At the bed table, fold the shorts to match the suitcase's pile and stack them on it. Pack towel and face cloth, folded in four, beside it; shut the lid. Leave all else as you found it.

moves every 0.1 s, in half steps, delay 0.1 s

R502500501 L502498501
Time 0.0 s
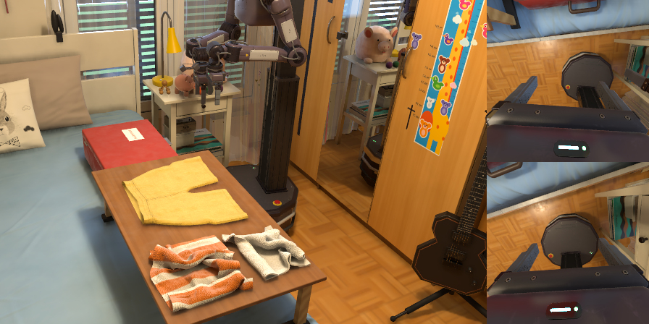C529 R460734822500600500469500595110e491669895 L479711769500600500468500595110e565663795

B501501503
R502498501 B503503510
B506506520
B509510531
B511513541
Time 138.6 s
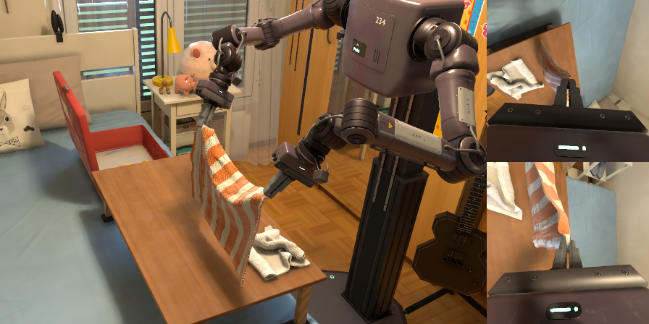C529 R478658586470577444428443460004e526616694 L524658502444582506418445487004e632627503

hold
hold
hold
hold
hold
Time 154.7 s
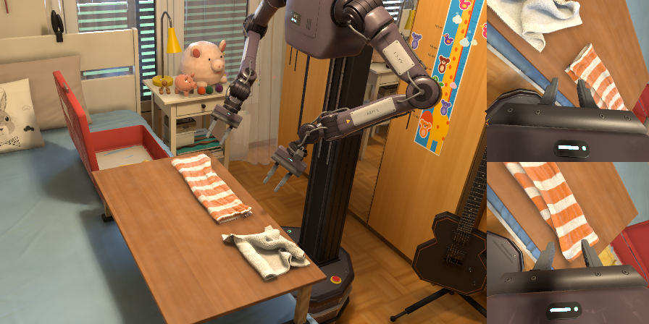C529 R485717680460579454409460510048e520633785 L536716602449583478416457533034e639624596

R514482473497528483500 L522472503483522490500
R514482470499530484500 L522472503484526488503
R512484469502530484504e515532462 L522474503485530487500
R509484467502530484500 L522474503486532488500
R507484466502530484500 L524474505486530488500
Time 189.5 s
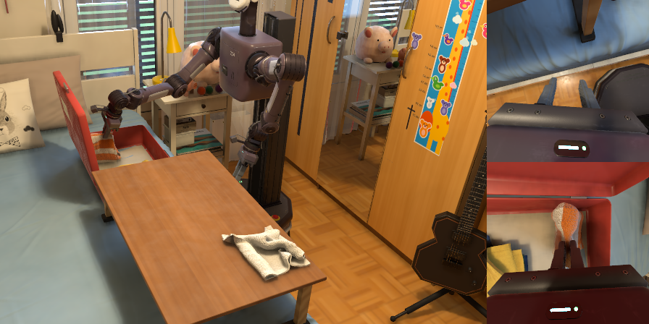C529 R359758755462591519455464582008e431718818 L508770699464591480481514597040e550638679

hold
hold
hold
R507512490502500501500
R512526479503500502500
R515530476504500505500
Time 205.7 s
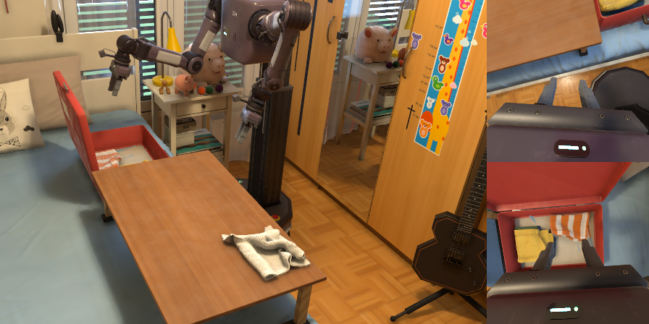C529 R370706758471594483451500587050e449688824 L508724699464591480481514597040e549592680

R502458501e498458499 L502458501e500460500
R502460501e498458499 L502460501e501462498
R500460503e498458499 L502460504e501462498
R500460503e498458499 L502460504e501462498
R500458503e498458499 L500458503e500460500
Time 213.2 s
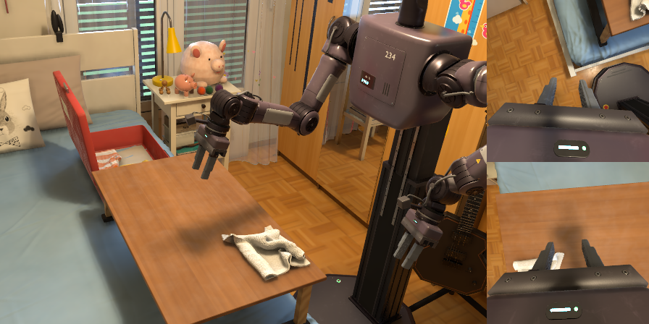C529 R480685566471594483451500587050e558666632 L616709507466592480490517598040e669580488

L473534510499520492500e539574503
L465536515499522492500e534584504
L455534519500526493500
L447532526501528491500
L441528532501532491500
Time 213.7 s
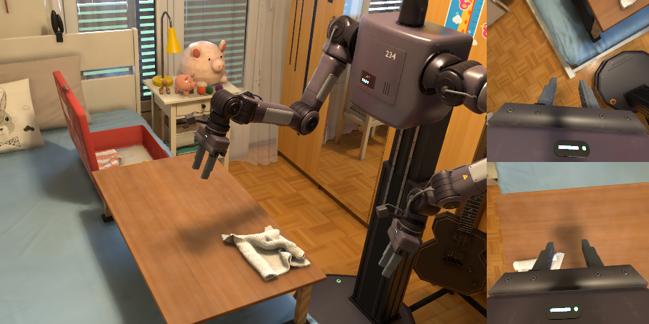C529 R480685566471594483451500587050e558666632 L606719510469594487512518598040e679600488

L433522536502536494500e481598506
L429514538501538496500
L424506542501540496500
L426500546499540494500
L427492544498542496500
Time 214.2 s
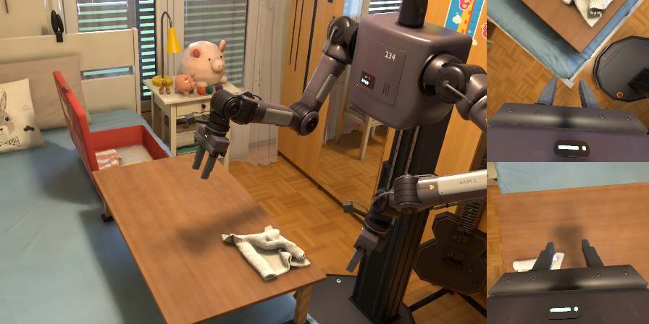C529 R480685566471594483451500587050e558666632 L586724520472596498546515587040e673627491

L430484544498542496500
L435480540497540498500
L440476536496538499500
L450476533494534498500
L458476529494530498500
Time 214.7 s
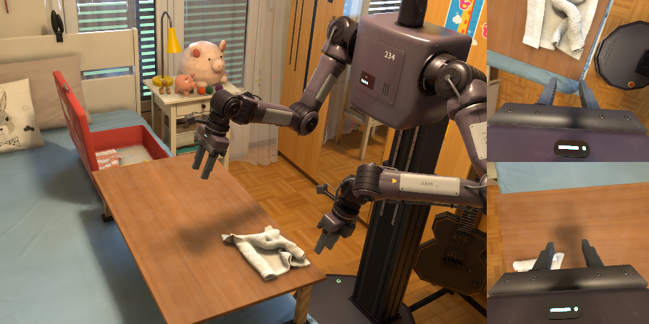C529 R480685566471594483451500587050e558666632 L568719530475597506576516563040e655643494

L467478523496524499500
L476482517498518499500
L484488513498512499500
L493494507
L499496502499502502500
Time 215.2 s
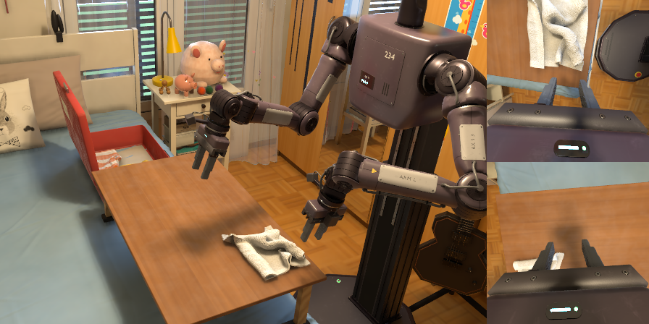C529 R480685566471594483451500587050e558666632 L561715535477597507586517548040e643647496

hold
L503500502500500500500
hold
R507502505500494500500 L500500503
R521510512500482503500
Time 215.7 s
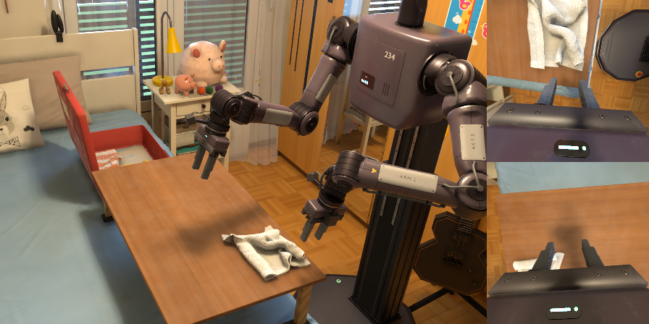C529 R480685566471594483450500587050e558666632 L561715535477597507586517547040e643647496

R533518519502472504497
R537520521504466505500
R537520521503466502500
R537522521503466502500
R535522520502466504500
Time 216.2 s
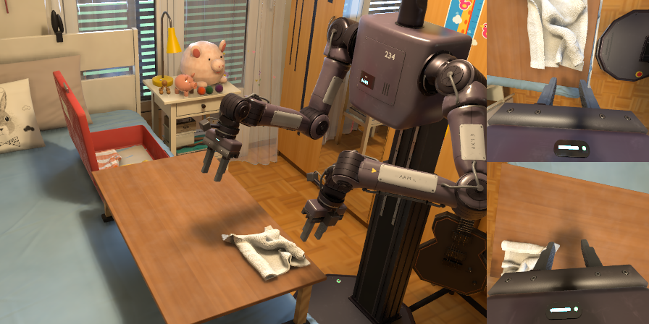C529 R488691570474594477428497569047e568671635 L561715535477597507586517547040e643647496

R535522520502468504500
R537520521503468502500
R537520521505466503500
R532518518503472502500
R516510512502486501500
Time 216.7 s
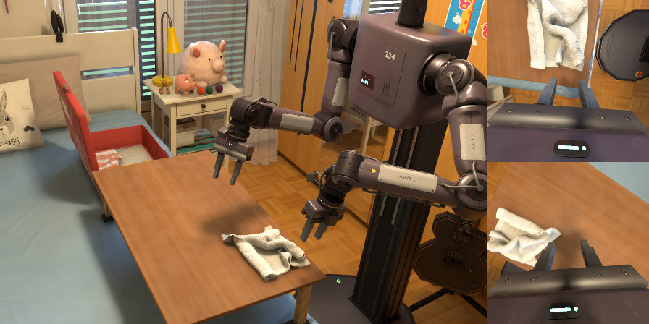C529 R498697575478594473410492543047e581674636 L561715535477597507586517547040e643647496

Re501502508
hold
hold
Re494502508
R510504507500492503497
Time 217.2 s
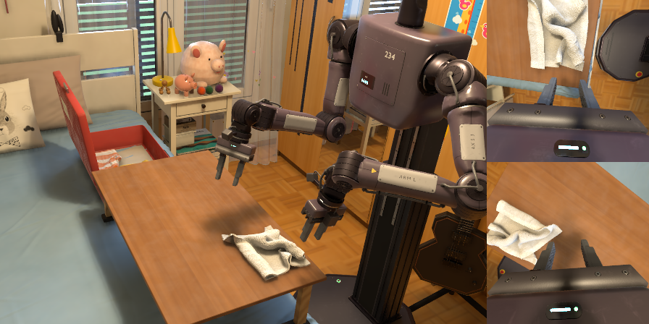C529 R499698576479594472409492540047e583674637 L560715535477597507586517547040e643647496

R526514516502478504500
R528514515502476501500
Re508500503
R503500502500498500500
hold
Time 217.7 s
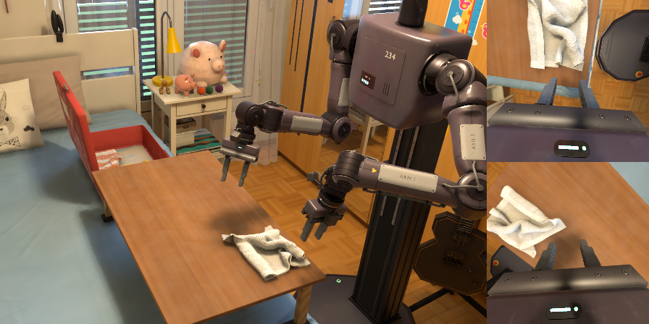C529 R503700578482594470404490528044e588675639 L561715535477597507586517547040e643647496

R502502504500498500500e489502505 L500498503
R516508512502486501500e507502505
R529516518502476504500
R522512513500482503500
Re497500500
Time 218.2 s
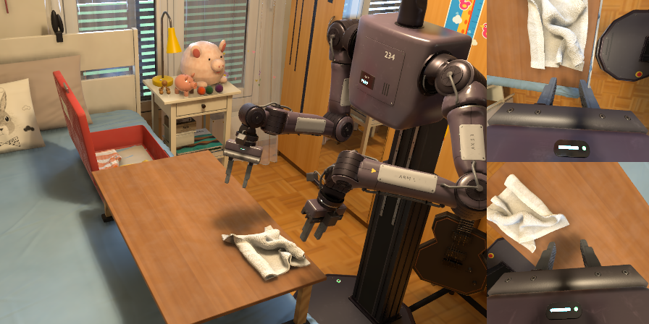C529 R507702580484594469402488517044e590675640 L561715535477597507586517547040e643647496

R502498501500498500500
hold
R508504506502492501500e495500504
R524512515503480502500
R527514517503478502500
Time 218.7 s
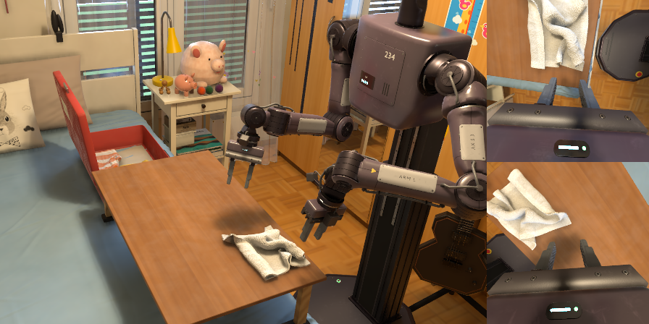C529 R508703580485594469401487510044e590675641 L560715535477597507586517547040e642647496

R515508510e506500499
Re490500497
R499498502500500500500e482500497
R503500502500496500500e487500498 Le499506504
R517508510502486501500e507500500
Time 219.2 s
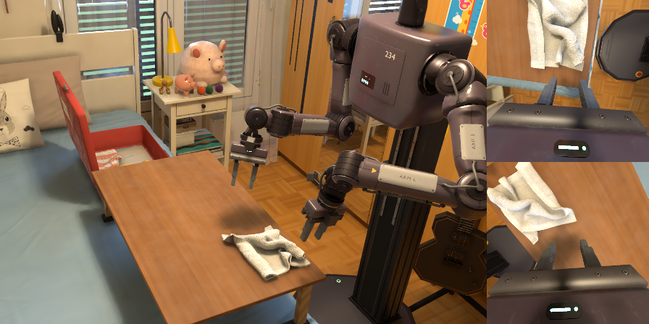C529 R511705582487594469401487502044e592675642 L560715535477597507586517547040e643647496

R529516518502476504500e525500503
R522512513500482503500
R508502506
R500500503500498500497e486502500
R510506507502490501500e496500502
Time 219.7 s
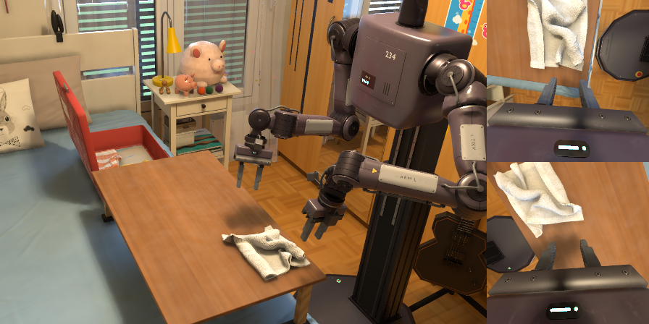C529 R515707584489594468402485490044e596675643 L561715535477597507586517547040e643648497

R526514516503476502500e517498504
R526512516502478501500e517498504
R513506509e498502499
Re486502500
R507504505502494501500
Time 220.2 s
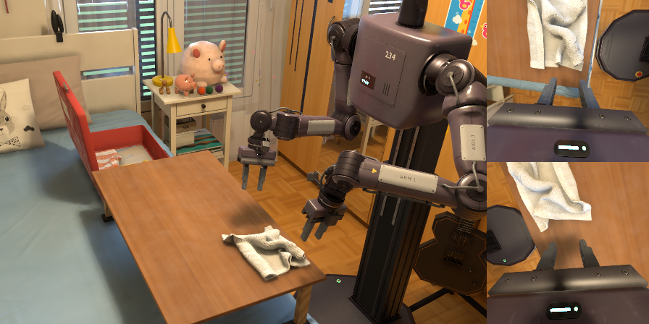C529 R519710586492594468404484477041e596675644 L561715535477597507586517547040e643648496

R522512513503480502500
R527514517500476503500
R516506512499486502500e506498499
Re482502502
R503502502502496501500
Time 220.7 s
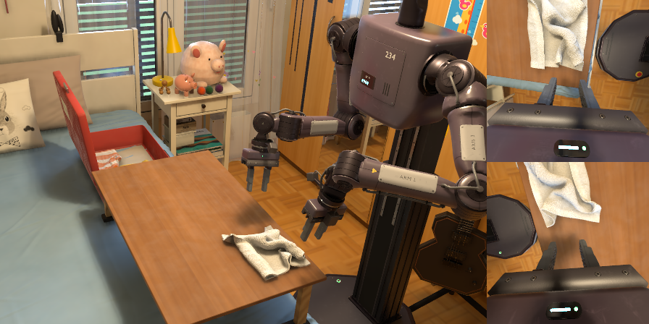C529 R523712588495595468408483464041e600675645 L561715535477597507586517547040e643648496

R516512512502486501500
R529516518503476502500
R522508513502482501500
R508502506
hold
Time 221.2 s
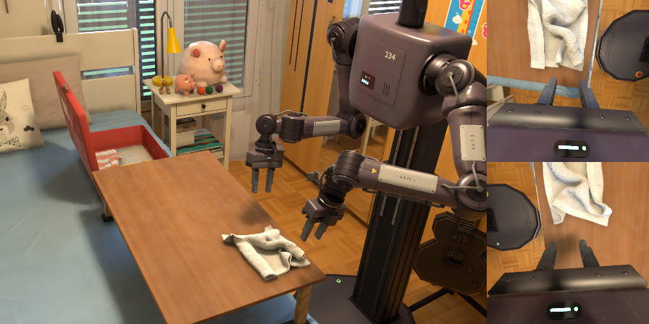C529 R528714591498595469414483452041e602675647 L561715535477597507586517547040e643648496

hold
hold
hold
hold
hold
hold
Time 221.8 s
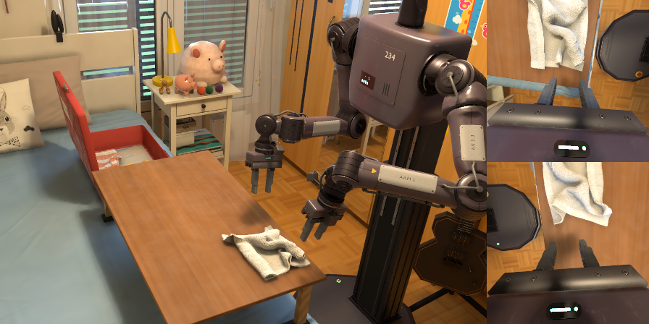C529 R527715590498595469414483453041e602675646 L561715535477597507586517547040e643648496

hold
R499498502500500503500
R492496497501500506500
R485492494501500508500
R474486489504498512500
R466480483504496518500e474502509
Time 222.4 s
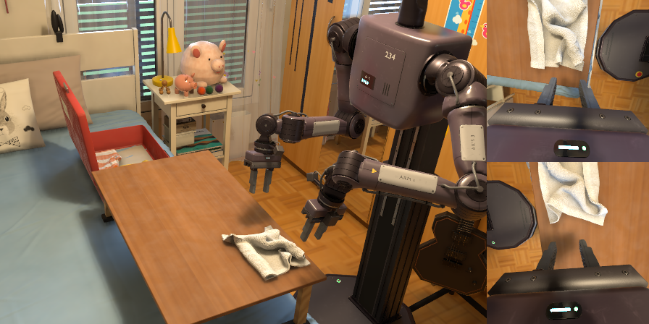C529 R525714589493595470415479452041e601675647 L561715535477597507586517547040e643648496

R459476478503496520500e477502508
R455468470501496526500e471504509
R455462460499496529500e465504512
R455456449497494532500e461502514
R461450438494492533500e457500516
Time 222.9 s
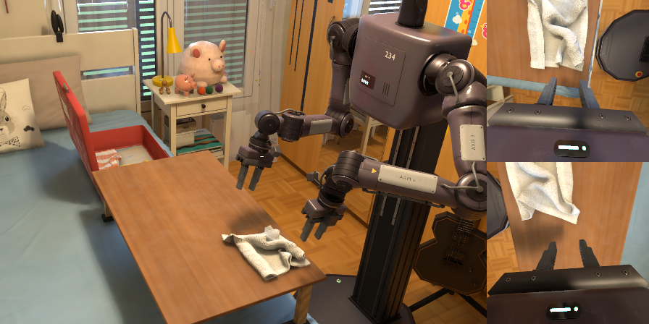C529 R511704578470591472425459448041e590676652 L561715535477597507586517547040e643648496

R472446429489488534500e456498518
R485446421484486533500e456498518
R504450415480482528500e452496520
R522456413479476522500e449492520
R541468418477474515500e448490522
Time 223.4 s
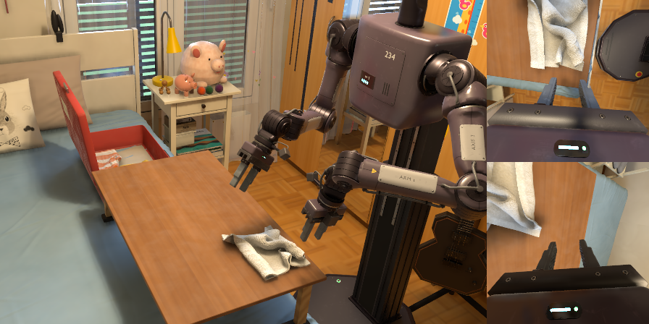C529 R508692559453577457445436446041e579675657 L561715535477597507586517547040e643648497

R555480429477474508500e448486522
R561494445481476499500e448482522
R560508464484478491500e446478521
R556520483490482483500e443476521
R548528502493488478500e445472520
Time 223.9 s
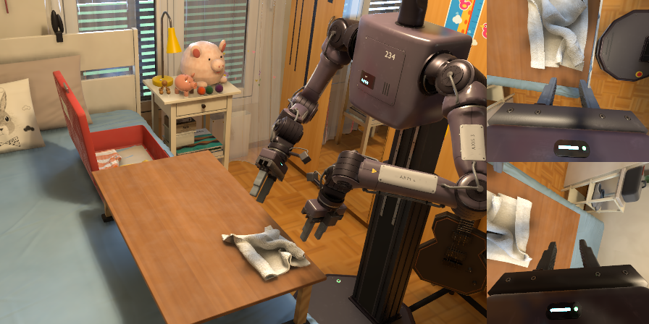C529 R524691543466568435457427447041e560669666 L561715535477597507586517547040e643648497

R537536517499492474500e446470521
R531542532505496472500e447466519
R526546546511500471500e450464519
R520548558515504469500e455464519
R513548568519508469500e458464517
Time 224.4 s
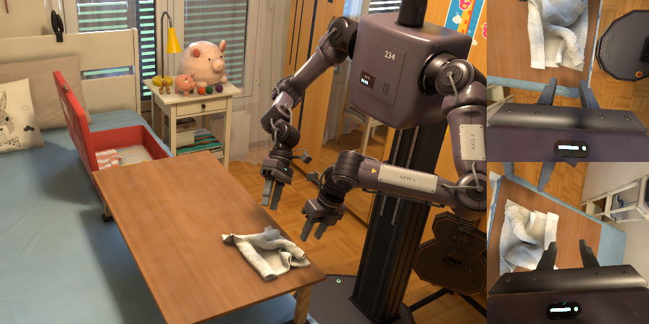C529 R532703552486578439441443442041e546660672 L561715535477597507586517547040e643648496

R507544573521512471500e462464515
R502538577524514473500e465466515
R501534579525516476500e471468514
R499528578522518479500e475470514
R495522573523518482500e479472512
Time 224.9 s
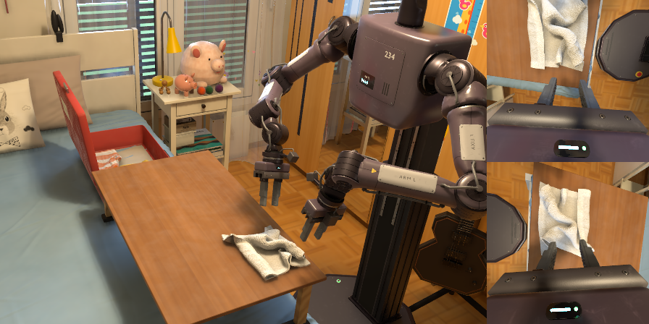C529 R532713571498589455424470443041e539652677 L560715535477597507586517547040e643648496

R495516565520516485500e483476507
R496512558518514488500e485480507
R495510548516512492500e488486504
R496506537512510494500e492488501
R498502523508506496500
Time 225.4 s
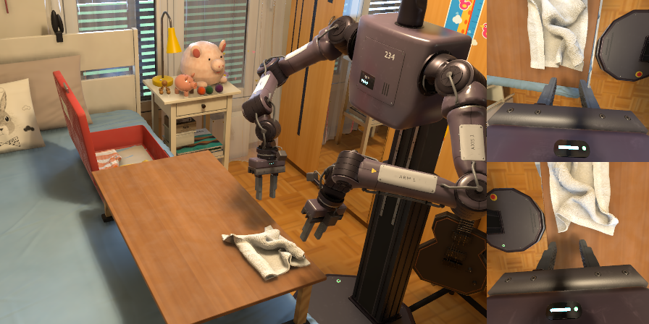C529 R531717587504596472413489451041e535645681 L560715535477597507586517547040e643648496

R501500513504504498500
hold
hold
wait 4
R501500498
hold
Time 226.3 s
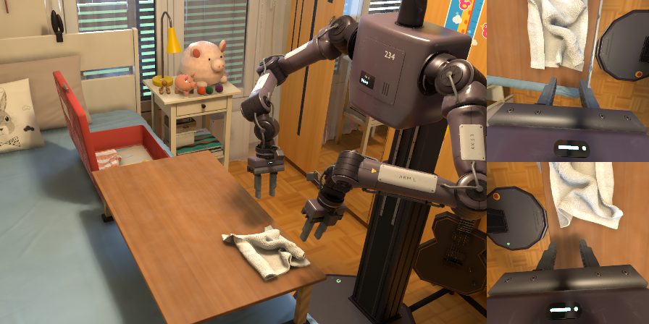C529 R531717589505596473412491452041e535645681 L560715535477597507586517547040e643648496

hold
hold
R505512496502500497496 L506518502507500497497
R507526493503500495494 L509536504513500495500
R508532489502498494500 L512544504513502495500
R508532489502498494500 L511542505513502495500
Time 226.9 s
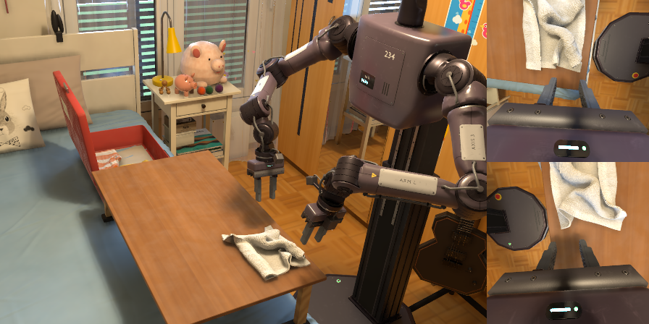C529 R531720588507596475412494452041e535646679 L561719536479597512587513548040e644648497

R511534488503500495496 L508540506516500494500
R510534490503500495496 L507540507516500494497
R510534490502500497500 L505540506511502495500
R510534490502500497500 L501538506508502496500
R511534488 L497536510506500499500
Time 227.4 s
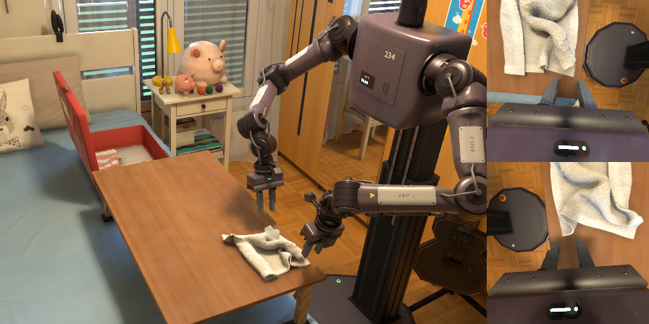C529 R533730584512597477413499452031e536650673 L563730537484596525588502548034e644651499

R509534487 L494536515
R509536487 L492536521
R509534487 L490532525
R506520492 L492520514
hold
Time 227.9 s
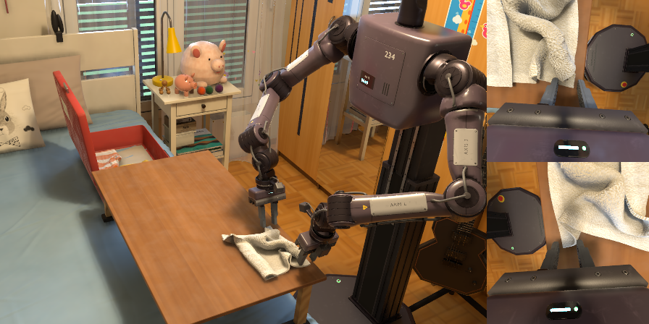C529 R536740580513597478413501451031e538654668 L561741541485595527588500548034e641655503

L502498501
hold
hold
hold
L501498498
hold
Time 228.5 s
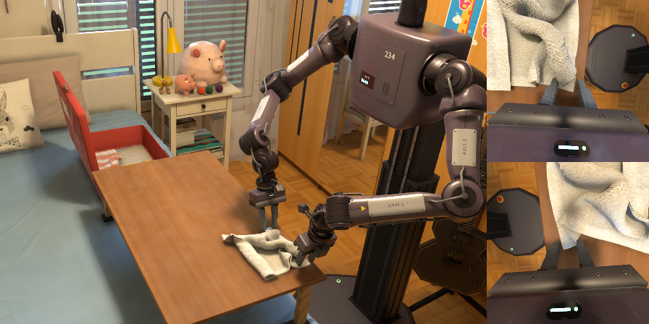C529 R536741580513597478413500452031e538654667 L561741542485595527588500548034e641655504

hold
hold
R502500501 L502500501
R502502501 L502502501
L500502503
L500502503
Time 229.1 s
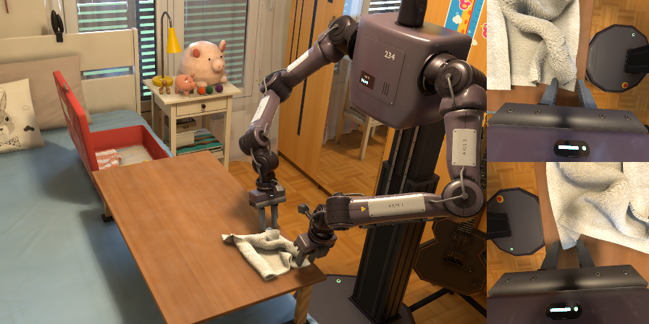C529 R536741580513597478413500452031e538654667 L561742541485595527588500548034e641655504

R502500501 L500502503
R503502500 L500502503
R503502500500500500494
R502500501 L502502501
hold
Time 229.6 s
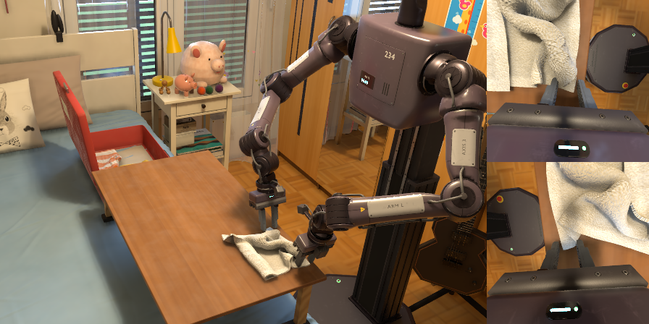C529 R536742580513597478413501452031e538655667 L560742541485595527588500548034e641656504

hold
hold
L502502501
R502500501500500500490
R502500501500500500490
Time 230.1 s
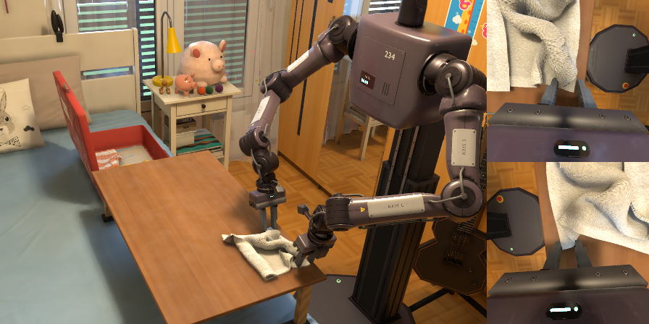C529 R536742580513597478413501452015e538655667 L560742542485595527588501548034e641656504

R502502501500500500503
hold
R503500500500500500496
hold
R500502500
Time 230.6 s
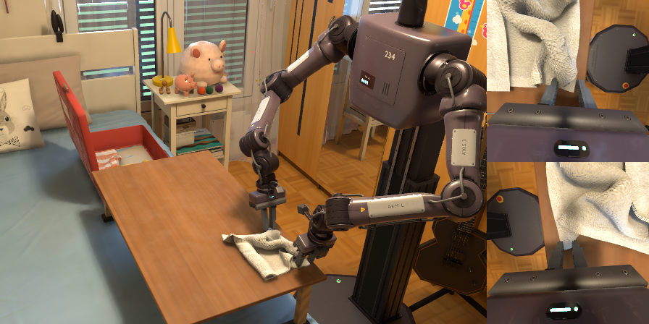C529 R536742580513597478413501452018e538655666 L560742542485595527588501548034e641656504

hold
R502500501
hold
R502502501499500502496
hold
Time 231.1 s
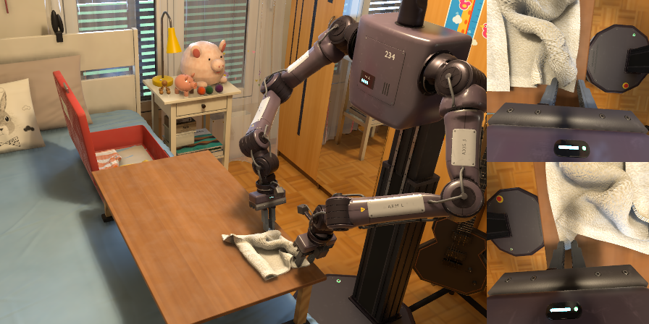C529 R536743580513597478413500452006e538655666 L560743542485595527588501548034e641656504

R502502501500500500503
hold
R502502501500500500495
hold
R502504501
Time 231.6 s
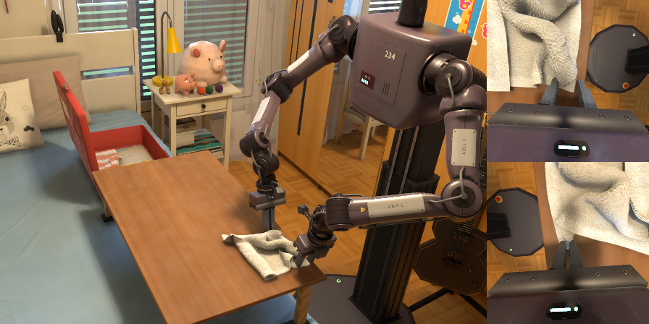C529 R536743580512597477412500452006e539655667 L560742542485595527588501548034e641656504

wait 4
L502504501
hold
hold
R498492506
R496480512498500499500
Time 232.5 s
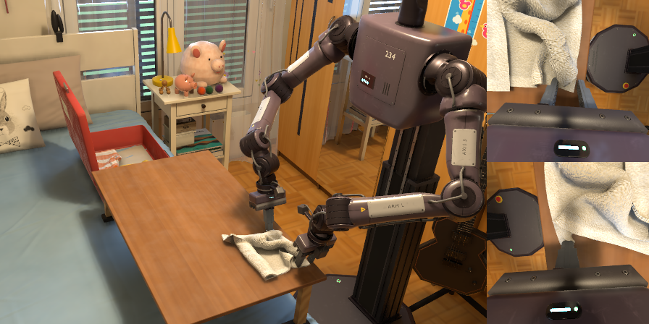C529 R536742580512597477412500452000e538655667 L560743542484595527588501548034e641656504

R494480515494502501500 L502502501
R492484519492500501500
R489486522490500503500
R488488524489500505500
R489492529488500504500
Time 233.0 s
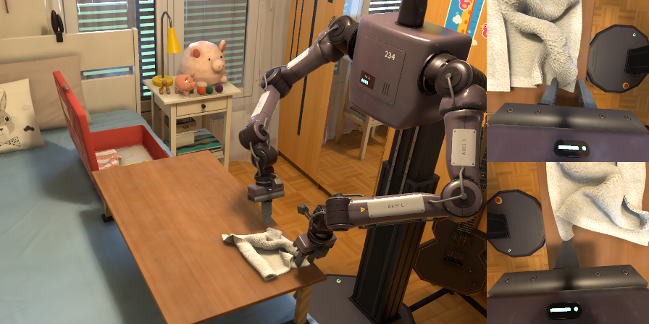C529 R534738584511595472412497452000e539652674 L560743542485595527588501548034e641656504

R489494529489500502500
R493496520
L502502501
hold
hold
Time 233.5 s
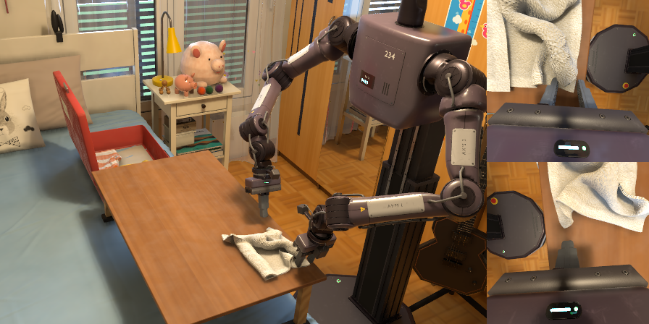C529 R532737589510593466412492452000e540649683 L560743542485595527588501548034e641656504

hold
R502498501500500500540
hold
hold
hold
hold
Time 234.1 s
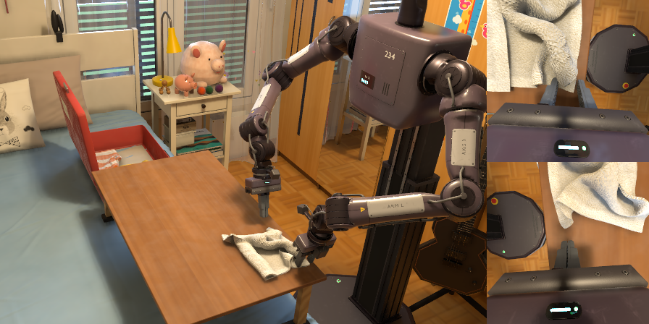C529 R532737589510594466412492452007e540649683 L560743542485595527588501548034e641656504

hold
hold
hold
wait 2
R508500489507500500484
R516500477514500500469
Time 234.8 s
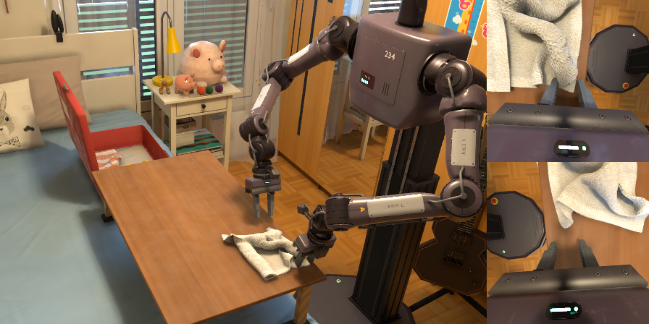C529 R532737589510594466412492452040e540649683 L560743542485595527588501548034e641656504

R517498473517500500500
R515500479517500500460
R513502482514500500500
R512506484509500501500
R512516486504500501500
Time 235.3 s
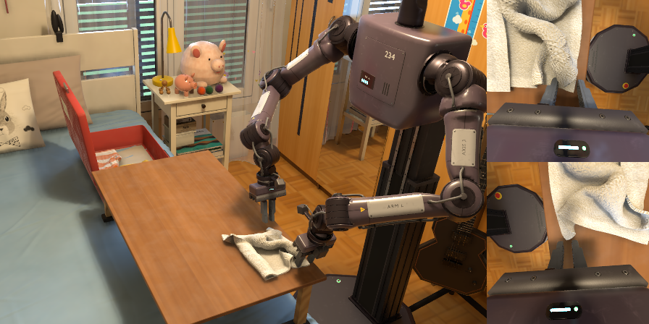C529 R535737583510597479412499452007e538653670 L560743542485595527588501548034e641656504

R509524487
R506516492
hold
R502500501
hold
hold
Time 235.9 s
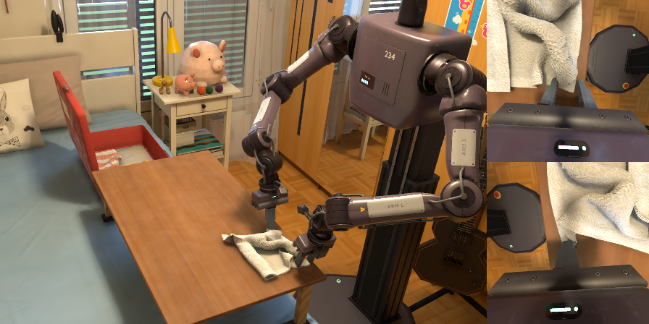C529 R537742580510598481412500452000e539655665 L560742542485595527588501548034e641656504

hold
R502500501
R502502501
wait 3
R500500507
R498502516
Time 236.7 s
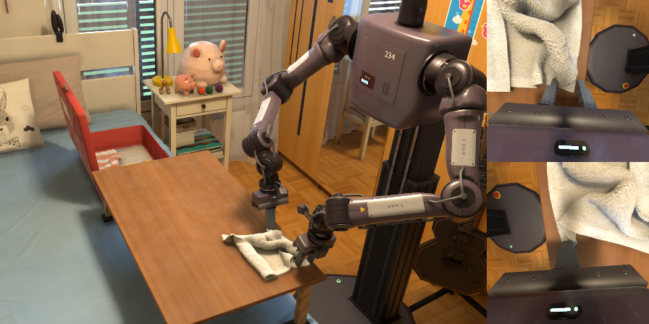C529 R537742580510598481412500452000e539655666 L560743542485595527588501548034e641656504

R499502519
R499502519
R499502519
R499504519
R499504519
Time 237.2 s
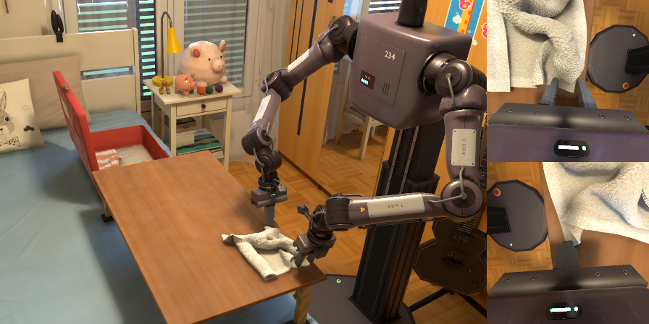C529 R537743585510598481412500452000e539654669 L560742542484595527588501548034e641656504

R498504520
R498506520
R499506522
R499506522
R501508520
